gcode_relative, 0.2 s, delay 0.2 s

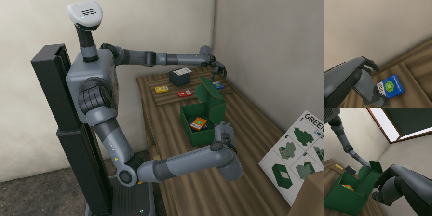R 541 -276 987, 21 72 -66, 18 64 75, 10, tips 16 34 124, 25 60 125, 6 60 124, -14 61 121. L 767 362 897, 0 1 -100, -96 -29 -1, 50, tips 17 -1 124, 28 -91 125, 6 -44 75, -13 -40 67. Base. Camera 258 -936 1613, 7 82 -57, 99 -13 -6

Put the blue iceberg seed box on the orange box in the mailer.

T1 G91 G1 X0.0 Y0.0 Z0.0 A0.0 B0.0 C0.0 S10.2
T2 G91 G1 X0.4 Y-0.6 Z-14.8 A0.0 B0.0 C0.0 S50.9
